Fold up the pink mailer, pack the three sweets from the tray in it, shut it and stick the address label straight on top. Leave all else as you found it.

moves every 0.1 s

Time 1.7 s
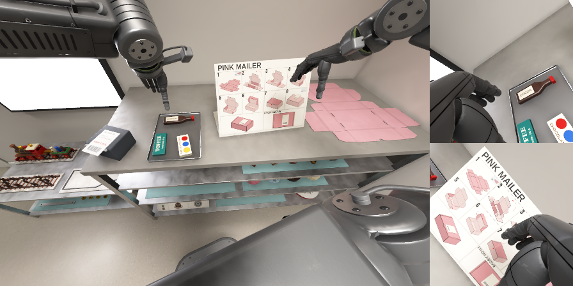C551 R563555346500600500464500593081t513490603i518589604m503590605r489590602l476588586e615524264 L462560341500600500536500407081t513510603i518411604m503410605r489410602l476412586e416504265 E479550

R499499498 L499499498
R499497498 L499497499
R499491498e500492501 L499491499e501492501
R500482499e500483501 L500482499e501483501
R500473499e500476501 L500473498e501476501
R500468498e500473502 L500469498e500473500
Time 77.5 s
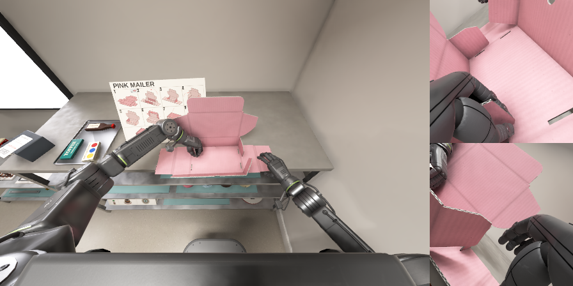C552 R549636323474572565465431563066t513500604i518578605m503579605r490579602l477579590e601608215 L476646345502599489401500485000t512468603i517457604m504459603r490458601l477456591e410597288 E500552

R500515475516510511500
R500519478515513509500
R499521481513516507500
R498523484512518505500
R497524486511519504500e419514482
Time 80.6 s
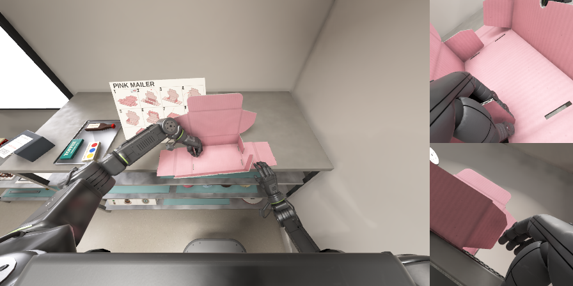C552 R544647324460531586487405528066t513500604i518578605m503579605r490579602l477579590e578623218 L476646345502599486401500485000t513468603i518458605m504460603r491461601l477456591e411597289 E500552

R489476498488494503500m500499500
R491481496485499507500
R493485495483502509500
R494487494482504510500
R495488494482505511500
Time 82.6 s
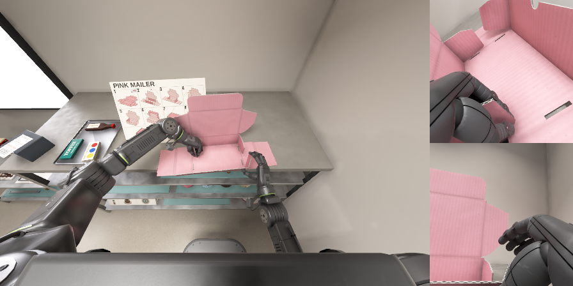C552 R532628325453538580535425556067t513499604i518579605m503579605r490579602l477579590e559623205 L476646345502599486401500485000t513468603i518458605m504460603r491461601l477456591e412597289 E500552

R494492505510492483500
R494494502509491482500
R494494501508491483500
R496496501506493488500
R498498501503496493500
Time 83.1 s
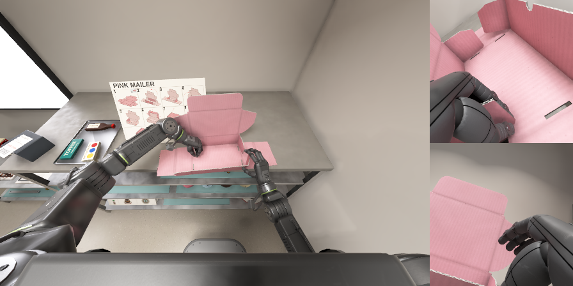C552 R529625325452539579512414550067t513499604i518579605m503579605r490579602l477579590e571623210 L476646345502599486401500485000t513468603i518458605m504460603r491461601l477456591e411597289 E500552

R499500501t500503501
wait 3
Rt500503500
hold
R500500502
hold
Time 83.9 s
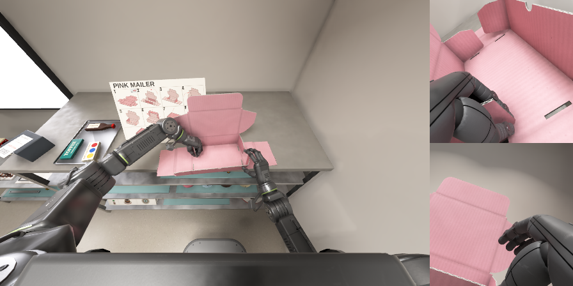C552 R529625325452539578509413549066t513500605i518579605m503579605r490579602l477579590e573623211 L476646345502599486401500485000t513468603i518458605m504460603r491461601l477456591e411597289 E500552

hold
R503500494
R507499487
R516497483t500501500
R525494486499500500500t500499500
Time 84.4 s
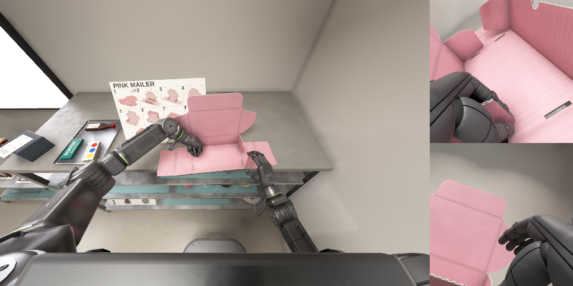C552 R532624321452539579509413549064t513502605i518579605m503579605r490579602l477579590e575621207 L476646345502599486401500485000t513468603i518458605m504460603r491461601l477456591e412597289 E500552

R533495498496501498500
R536497514492502495500
R530503532488503492500t500499500
R522508545485503490500
R515511553483504489500
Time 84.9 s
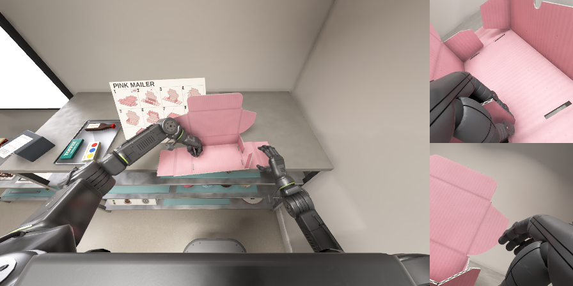C552 R545625330458554573503421561066t512500605i518579605m503578605r490579602l477579590e585618212 L476646345502599486401500485000t512468603i518458605m504460603r491461601l477456591e411597289 E500552

R512512556482504488500
R511513557482504487500
R510513558482504487500
R510513558482504487500
R510513557482504487500
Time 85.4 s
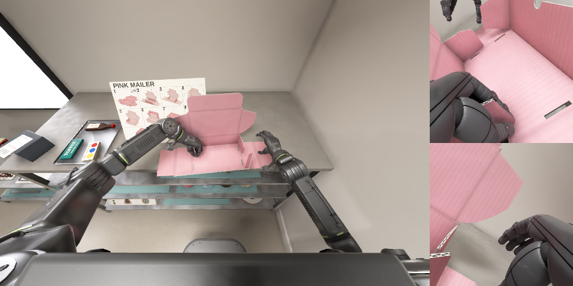C552 R550632353473577558494439579066t512500605i518579605m503578605r490579602l477579590e589620237 L476646345502599486401500485000t513468603i518458605m504460603r491461601l477456591e411597289 E500552

R510513557482504487500
R509513556482504487500
R509513557482504488500
R508513555482504488500
R507514546485503490500
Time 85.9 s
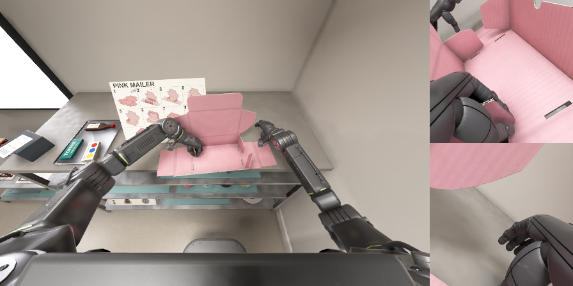C552 R554638375491592537491462592066t512500605i518579605m503578605r490579602l477579590e587614265 L476646345502599486401500485000t513468603i518458605m504460603r491461601l477456591e411597289 E500552

R504515535488503492500
R502517520493502495500
R500518508 L500509498
R500513497 L500506498
R499508490 L500503498
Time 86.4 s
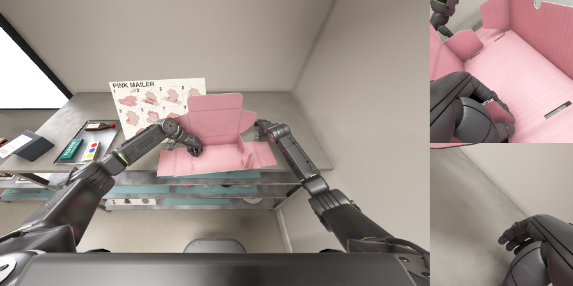C552 R556644380497596529491470595065t512501605i518579605m503578605r490579602l477579590e582611275 L476646344502599486401500485000t513468603i518458605m504460603r491461601l477456591e411597289 E500552

R500503487 L500502498
R501503486500502500500 L500502498497501500500
R502503486500503500500t501494499 L500502497
R502502485500504500500t501492499 L500503496498501499500
R502502483500504500500t501490499 L500503496498502499500
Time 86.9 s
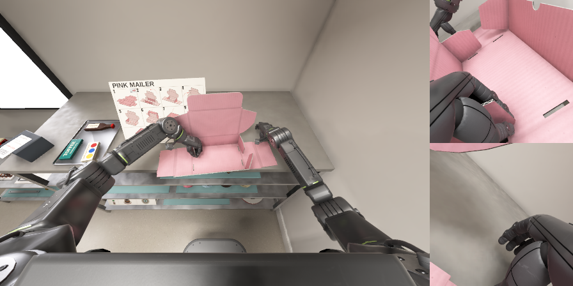C553 R556644374498596529494471595060t512506605i518579605m503578605r490579602l477579590e583613269 L475646343501599484401499486000t512468603i518458605m504459603r491461601l477456591e411596288 E500552

R502502482500504500500t501489499 L499503495
R502503481500504500500t501488499 L499503495498502500500
R502503482500505500500t501488498 L499503495
R501503482500505499500t501488498 L500503495499502499500
R501503483500504499500t501488498 L500503496
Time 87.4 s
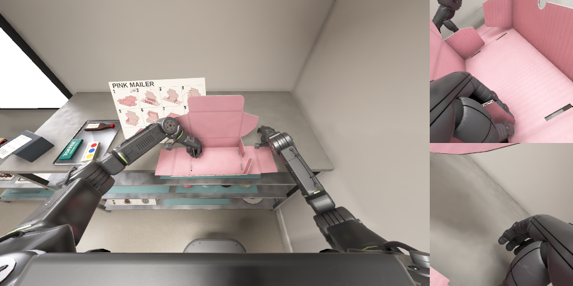C553 R557644368500596529500471596064t512502604i518579605m503578605r490579602l477579590e584616263 L475646342500599484400498490000t512468603i518458605m504459603r491461601l477456591e411596288 E500552

R501503486500503500500 L500503496
R500503489500503500500t501489498 L500503497498500499500
R500503493
hold
hold
hold
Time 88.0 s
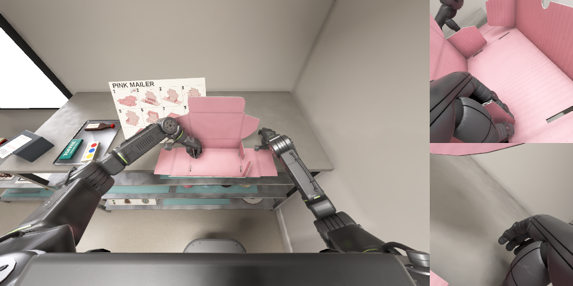C553 R557644365501596529503471596066t513500604i518579605m503578605r490579602l477579590e584618260 L475646342500599485400499492000t512468603i518458605m504459603r491461601l478456591e411596288 E500552

R500500500t501488498i499503500m500503500r500503500l500504498 L501505498t506469483i498516492
R499497501t502484497i500509500m500509500r500508500l500506497 L501507498t505476488i499512494m500504498
R499495503t502483496i500509499m500511500r500508500l500506497 L501509498t504480491i499509495m500503498r499500500
R500491502t501486495i500506499r500507500l500506497 L501511499t504483493i500508496m500502499
R501482494502498501500t501491496i500503499r500504500l499506497 L501511499t504486495i502507497
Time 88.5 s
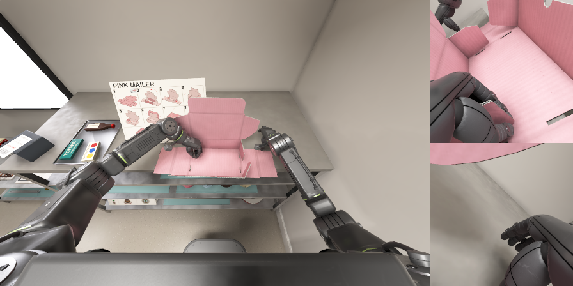C552 R557642366501596529503471596081t514482600i518588604m503589605r490588603l477583588e584617262 L475646343501599486400500491000t512468603i517457604m504459603r490460601l477456591e411597289 E500552

R503473484504496502500t499502501l499505497 Lt503488496i500506498m500501500
R503476469508493503500t499507503 Lt502489496r500499501
R501484456511490505500t499508503 Lt502489497i500505498m500500501
R500491448513488506500t499505502e534492441 Lt502490497
R498494445514487507500 Ll500499500
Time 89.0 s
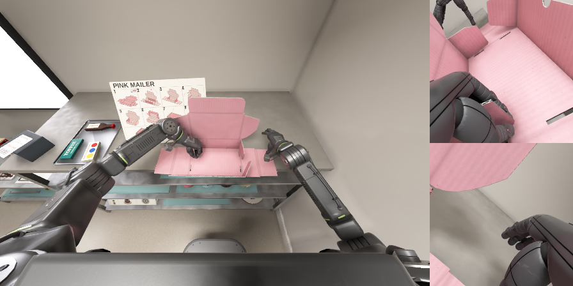C552 R558634351492591542494458590081t513489603i518589604m503590605r490590603l477585587e593616248 L475646343501599486400500491000t512469603i517457604m504459603r490461601l477456591e411597289 E500552

R498496445514486507500 Lt502491498i500504499
R497497445514486507500
R497498445515486506500
R496500445516488506500
R494506448517492505500
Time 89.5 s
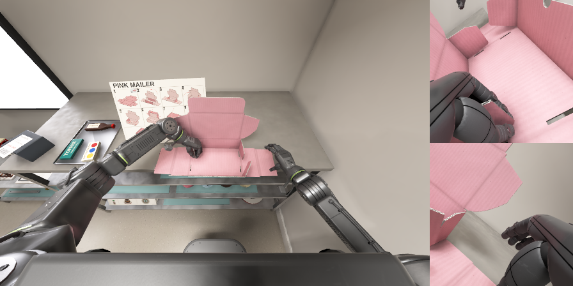C552 R556632329475578557483438577081t513490603i518590604m503590605r490590603l477585587e602608221 L475646343501599485400500491000t512469604i517457605m504459603r490461601l477455591e411597289 E500552

R492514452518498503500
R491521460518505501500
R490525468517510500500
R489527474516513499500
R489529477515514499500
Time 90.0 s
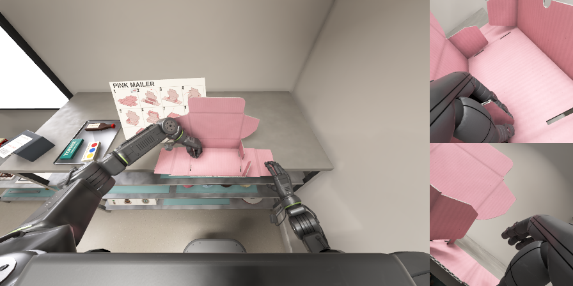C552 R553640314481561577490421560081t513490603i518590604m503590605r490590603l477585587e580614198 L475646343501599485400500491000t512469604i517457605m504459603r490461601l477455591e411597289 E500552

R489529479514514499500
R489529480514514499500
R488529480514514499500
R488527481514514500500
R491519486510510500500e465502503
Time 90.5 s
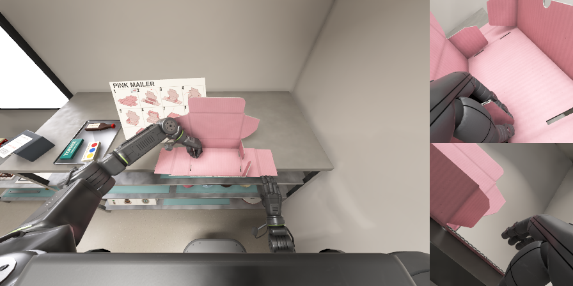C552 R549651306498543590500410543081t513490603i518590604m503590605r490590603l477585587e551617193 L475646343501599485400500491000t512469604i517457605m504459603r490461601l477455591e411597289 E500552

hold
hold
hold
hold
R498513504504500500500e504507511 Lt502488496i500506497
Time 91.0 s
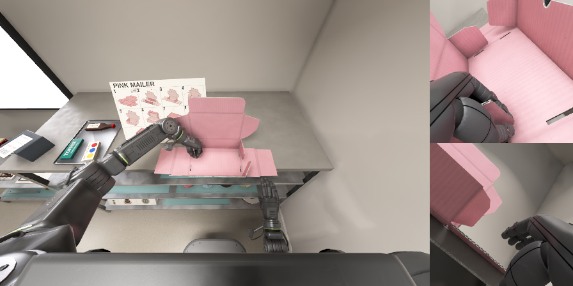C552 R548652305501540592501408540081t513490603i518590604m503590605r490590603l477585587e547617193 L475646343501599485400500491000t512469604i517457605m504459603r490461601l477455591e411597289 E500552

R497525506509500500500e507515524 Lt504477489i500512494m500504498r500501500
R496533509512500500500e511520536 Lt506467481i499518490m501507497r501503499l500501500
R496534511512500500500e513521542 Lt506466480
R497529516511499500500e515519545 Lm500507497
R499523521509498500500e515517545
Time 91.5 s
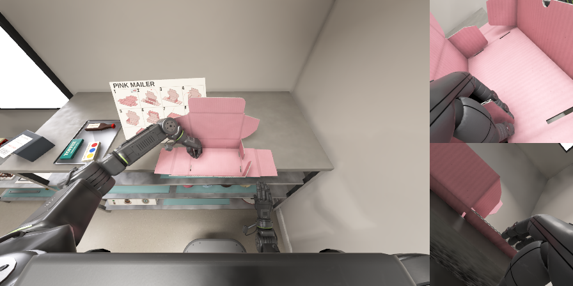C552 R546664309501524597501403524081t513490603i518590604m503590605r490590603l477585587e551625207 L475646343501599486400500491000t512468603i518458604m504460603r490462601l477456591e411597289 E500552

R501515526506497500500e513513542
R502509529504497500500e510510537
R501504530503496500500
R502502529502496500500
R501494521
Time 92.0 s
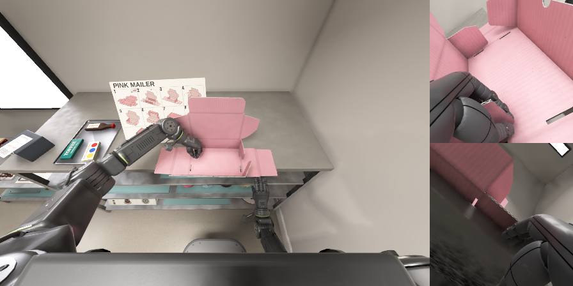C552 R546667320496517598500402517081t513490603i518590604m503590605r490590603l477585587e555629223 L475646343501599485400500491000t512468603i518458604m502460603r490462601l477456591e411597289 E500552

R501485511500497500500
R502477504499492499500
R503473501497486499500e537492483
R501471500495482499500e548488483
R497470499492480499500e551485485
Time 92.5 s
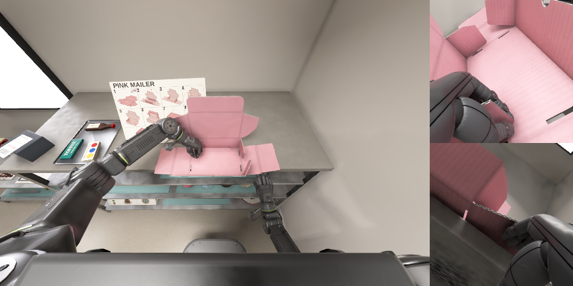C552 R546657322480521596495402521081t513490603i518590604m503588606r490590603l477585587e565627219 L475646343501599485400500491000t512468603i518458604m502460603r490462601l477456591e411597289 E500552

R493470499491480498500e548483488
R491469499490481497500e544482491
R490469498489486498500m500503499 L500511498
R490469497488492500500
R490472496486497505500i501505499m501500500
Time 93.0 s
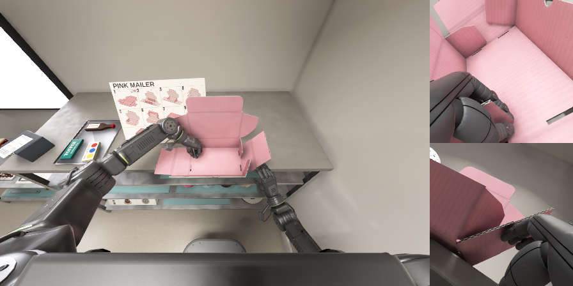C552 R542645321462537585488407535081t513490603i517586605m503591605r490590603l477585587e581620214 L475646343501599485400500491000t512468603i518458604m502460603r490462601l478456591e411597289 E500552

R491476495484501509500i501506498m500499500
R491479495483504511500
R491480495483506512500
R491481495483506513500i502505498
R491482495483506514500i502506498
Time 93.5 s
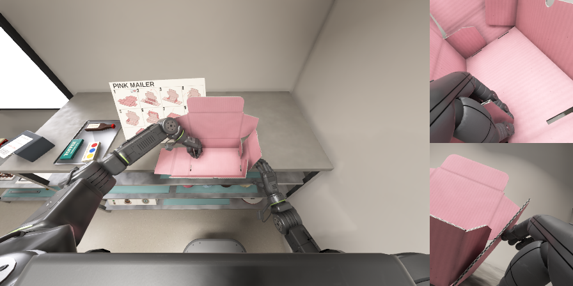C552 R539637318459550576506418557081t513490603i517587605m503590605r490590603l477585587e578618205 L475646343500599485400499491000t512468603i518458604m502460603r491462601l478456591e412597289 E500552

R490484495484506515500
R489486496487507517500i502506498
R488490498491508518500
R487494500495508519500t500502501i501498501m500497500r500498500l500497502
R488495502501508516500t500508501i500490502m500491500r500492500l500495503
